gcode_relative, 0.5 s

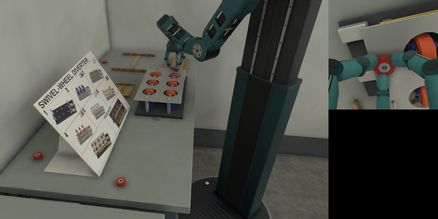R -7 -441 98, 0 0 -100, 100 3 0, 20, tips 0 -17 151, 17 10 152, -15 9 151. Base. Camera 805 467 632, -53 -65 -55, -78 63 1

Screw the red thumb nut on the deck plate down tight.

G91 G1 X0.0 Y0.0 Z0.0 A0.0 B0.1 C-6.0 S22.9
